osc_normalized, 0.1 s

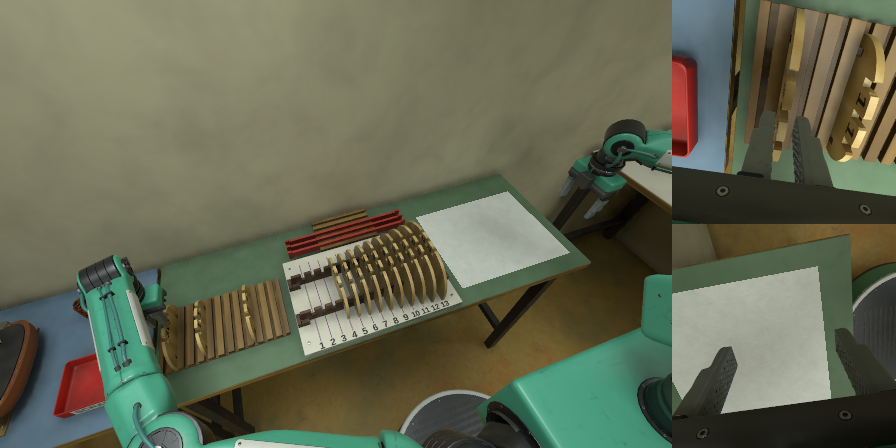R 493 -410 981, 0 0 -100, -100 1 0, 82. L 568 749 921, 0 0 -100, -1 -100 0, 16. Base. Camera 106 392 1646, 63 -17 -76, -31 -95 -5

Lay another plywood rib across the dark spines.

[0.000, 0.000, 0.000, 0.000, 0.000, 0.000, -0.49, 0.001, 0.000, -0.039, 0.000, 0.000, 0.000, 0.72, 0.000, 0.000, 0.000]
